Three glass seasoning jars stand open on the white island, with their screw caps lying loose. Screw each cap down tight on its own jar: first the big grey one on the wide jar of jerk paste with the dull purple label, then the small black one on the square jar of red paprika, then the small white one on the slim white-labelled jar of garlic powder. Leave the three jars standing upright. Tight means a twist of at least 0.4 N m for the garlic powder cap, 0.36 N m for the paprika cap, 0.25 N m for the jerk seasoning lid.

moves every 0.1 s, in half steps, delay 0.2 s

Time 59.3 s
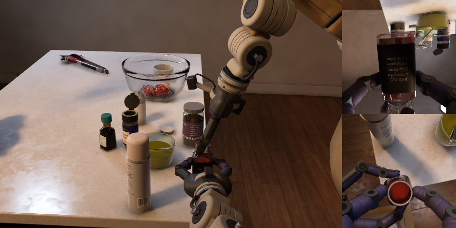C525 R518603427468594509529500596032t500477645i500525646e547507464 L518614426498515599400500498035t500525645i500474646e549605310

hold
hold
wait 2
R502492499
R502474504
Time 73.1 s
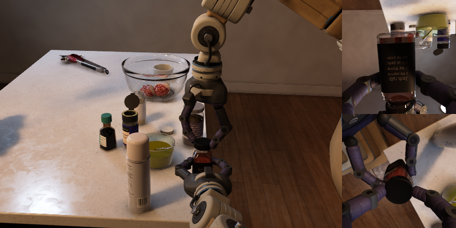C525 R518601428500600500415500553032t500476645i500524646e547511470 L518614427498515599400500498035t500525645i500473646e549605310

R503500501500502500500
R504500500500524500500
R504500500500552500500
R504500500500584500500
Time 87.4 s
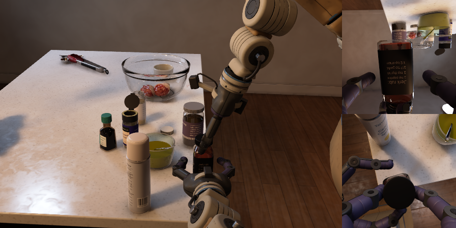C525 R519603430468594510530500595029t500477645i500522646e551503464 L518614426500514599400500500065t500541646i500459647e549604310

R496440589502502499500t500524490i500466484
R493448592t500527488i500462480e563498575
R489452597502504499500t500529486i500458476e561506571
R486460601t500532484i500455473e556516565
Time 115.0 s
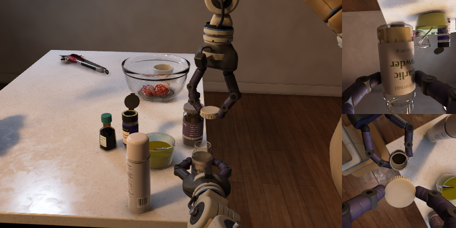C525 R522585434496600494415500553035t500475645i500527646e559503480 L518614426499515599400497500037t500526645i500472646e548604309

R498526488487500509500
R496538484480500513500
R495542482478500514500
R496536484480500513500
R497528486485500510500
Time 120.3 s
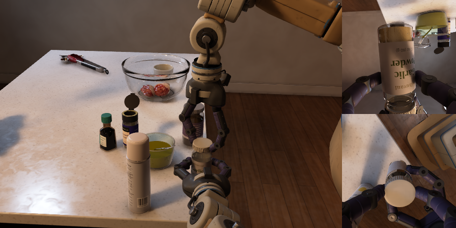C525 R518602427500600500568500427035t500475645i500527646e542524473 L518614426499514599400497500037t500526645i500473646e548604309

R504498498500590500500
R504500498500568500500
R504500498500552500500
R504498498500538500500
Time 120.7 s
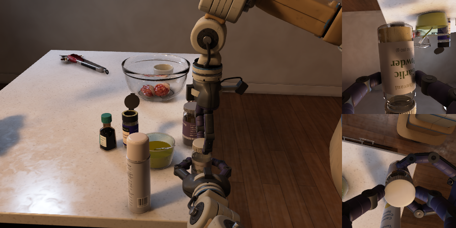C525 R518602427500600500507500400035t500475645i500527646e541524473 L518614426499514599400498500037t500526645i500473646e548604309

R502498499500528500500
R502500499500522500500
R504500498500522500500
R504498498501522502500
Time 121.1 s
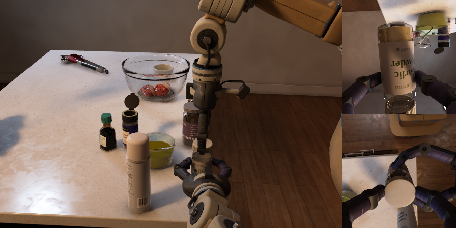C525 R518602427500600500481500402035t500475645i500527646e541524473 L518614426499514599400498500037t500526645i500473646e548604309

R504498498501522502500
R502500499500522500500
R502500499500524500500
R502498499500524500500
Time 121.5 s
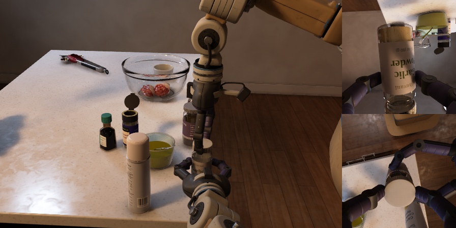C525 R518602427500600500466500406035t500475645i500527646e541524473 L518614426499514599400498500037t500526645i500473646e548604309

R504498498500522500500
R504500498502522499500
R504500498502522499500
R501498497500522500500
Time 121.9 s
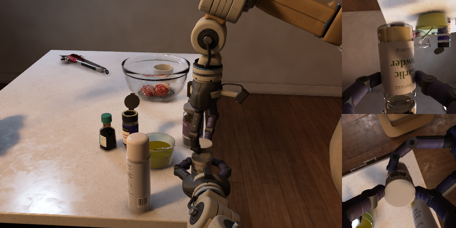C525 R518602427500600500451500413035t500475645i500527646e541524473 L518614426499514599400498500037t500526645i500473646e548604309

R502498499500522500500
R502500499500524500500
R504500498500524500500
R504498498500522500500
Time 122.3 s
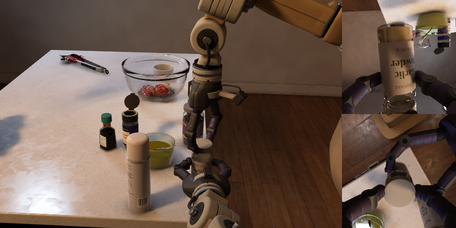C525 R518602427500600500438500421035t500475645i500527646e541524473 L518614426499514599400498500037t500526645i500473646e548604309

R504498498501522502500
R502500499501522502500
R502500499500522500500
R504500498502522499500
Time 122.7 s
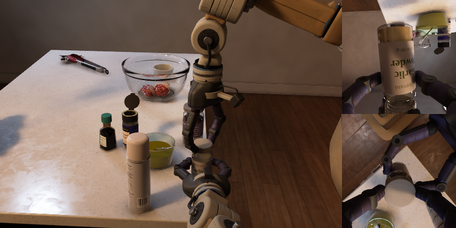C525 R518602427500600500426500432035t500475645i500527646e541524473 L518614426499514599400498500037t500526645i500473646e548604309

R504498498502524499500
R504498498500518500500
hold
R502500499500502500500
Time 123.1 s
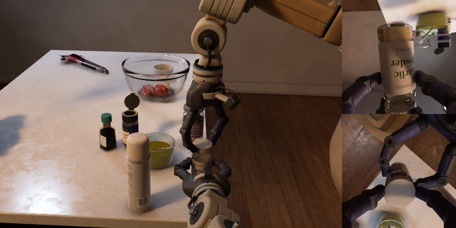C525 R518602427500600500416500445035t500475645i500527646e541524473 L518614426499514599400498500037t500526645i500473646e548604309

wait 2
Rt500517495i500473491
Rt500500499i500499500
Rt500498500i500502500
Rt500497500i500504500
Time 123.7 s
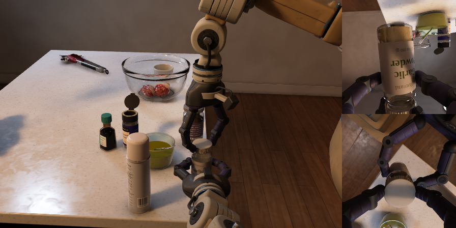C525 R518602427500600500415500447036t500475645i500527646e541524473 L518614426499515599400498500037t500526645i500473646e548604309

Rt500491500i500509500
Rt500489500i500510500
Rt500491501i500507501
Rt500497501
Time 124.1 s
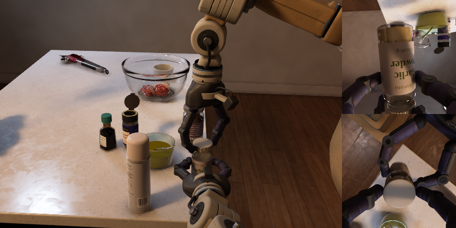C525 R518602427500600500415500447045t500470645i500531646e541524473 L518614426499514599400497500037t500526645i500473646e548604309

R504496498500490500500e504484495
R504496498500472500500i500499500e509472495
R504496498500444500500e516454487
R504498498500414500500e516452483
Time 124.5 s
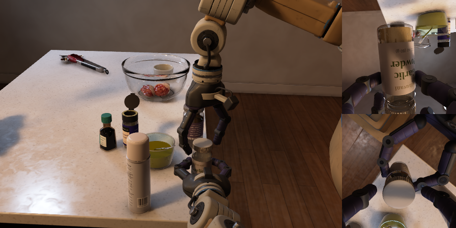C525 R518602427500600500417500445060t500462646i500538647e542523473 L518614426499514599400497500037t500526645i500473646e548604309

R502498499500396500500
R502498499500386500500
R502498499500384500500e506486490
R502498499500384500500
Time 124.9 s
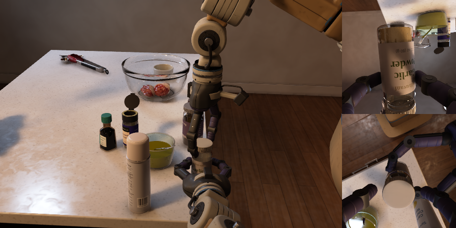C525 R518602427500600500457500410059t500462646i500538647e544515470 L518614426499514599400497500037t500526645i500473646e549604309

R502498499501386502500
R504498498501390502500
R503498496500404500500
R502496499500430500500
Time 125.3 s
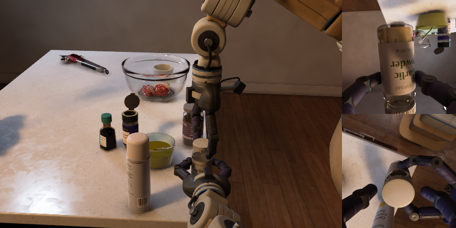C525 R518603427500600500536500407059t500462646i500538647e546512469 L518614426499514599400497500037t500526645i500473646e548604309

R502498499500460500500
R504498498500482500500
hold
hold
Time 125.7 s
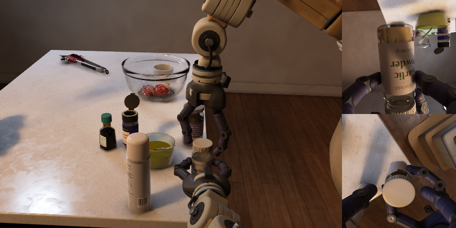C525 R518603427500600500578500437059t500462646i500538647e546511469 L518614426499514599400497500037t500526645i500473646e548604309

hold
R502496499t500505500i500495500
R501494502
Rt500505500i500495500
Rt500505500i500495500
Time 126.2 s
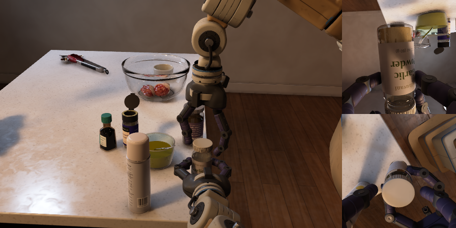C525 R518603427500600500579500439055t500464646i500536647e546511469 L518614426499514599400497500037t500526645i500473646e548604309

Rt500505500i500495500
Rt500505500i500494500
Rt500505500i500494500
Rt500502500i500499500
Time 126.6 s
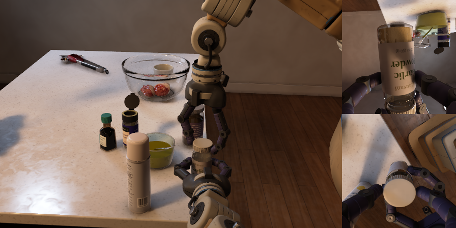C525 R518602427500600500579500439043t500470646i500530647e547511469 L518614426499514599400497500037t500526645i500473646e548604309

Rt500512496i500481494
Rt500525490i500463484
Rt500534484i500452473
hold
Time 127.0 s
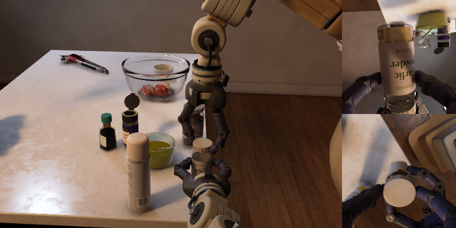C525 R518602427500600500579500438038t500473646i500527647e547511469 L518614426499514599400497500037t500526645i500473646e548604309

Rt500533484i500452473
Rt500533485
hold
R504496498500508500500
R504498498500518500500
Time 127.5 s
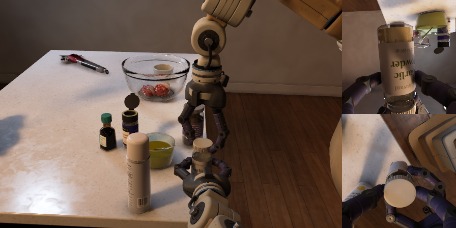C525 R518602427500600500579500438036t500475645i500527646e546511469 L518614426499514599400497499037t500526645i500473646e548604309

R502500499500522500500
R502500499500522500500
R504500498500522500500
R504500498501524502500
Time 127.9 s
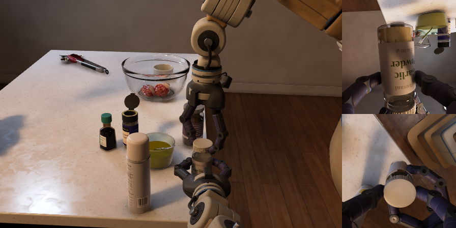C525 R518603427500600500571500430036t500475645i500527646e546511469 L518614426499515599400497500037t500526645i500473646e548604309

R504500498501524502500
R504500498500524500500
R502500499500522500500
R502500499500522500500
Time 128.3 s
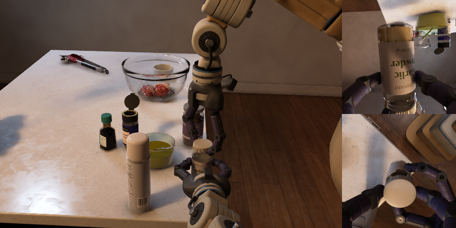C525 R518603427499600500559501419036t500475645i500527646e546512469 L518614426499515599400497500037t500526645i500473646e548604309

R504500498500522500500
R504500498502522499500
R504500498502522499500
R504500498500524500500
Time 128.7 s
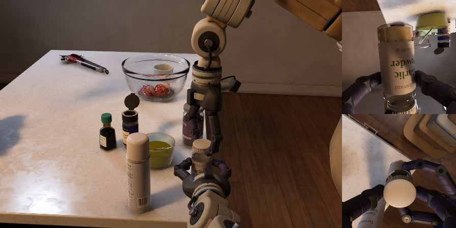C525 R518603427499600500545500411036t500475645i500527646e545513470 L518614426499515599400497500037t500526645i500473646e548604309

R504500498500524500500
R504500498500522500500
R504500498500522500500
R502500499500522500500
